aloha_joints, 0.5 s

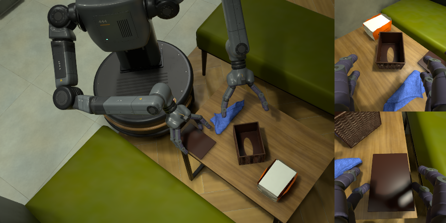R joints 57 8 -73 92 -141 70 -57, 555 276 514, 42 42 -81, 69 -72 -1, 137, tips 22 -81 176, 22 76 177, -22 63 177, -22 -62 176. L joints 6 147 -39 128 -134 -3 -5, 508 505 628, 70 3 -71, 3 -100 -1, 151, tips 22 88 176, 22 -88 176, -22 -88 176, -22 88 176. Torso joints 257. Camera 1348 350 2077, -52 -10 -85, 5 99 -15
[0.110, 2.561, -0.689, 2.229, -2.339, -0.059, -0.084, 1.00, 0.022, 0.088, 0.176, 0.022, -0.088, 0.176, -0.022, -0.088, 0.176, -0.022, 0.088, 0.176, 1.001, 0.142, -1.269, 1.598, -2.462, 1.215, -0.996, 0.91, 0.022, -0.081, 0.176, 0.022, 0.076, 0.177, -0.022, 0.063, 0.177, -0.022, -0.062, 0.176, 0.257]

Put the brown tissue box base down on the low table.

[0.110, 2.559, -0.689, 2.229, -2.340, -0.058, -0.085, 1.00, 0.022, 0.088, 0.176, 0.022, -0.087, 0.175, -0.022, -0.087, 0.175, -0.022, 0.087, 0.176, 1.011, 0.159, -1.244, 1.656, -2.453, 1.268, -0.990, 1.00, 0.022, -0.089, 0.176, 0.022, 0.087, 0.176, -0.022, 0.088, 0.176, -0.022, -0.092, 0.175, 0.258]
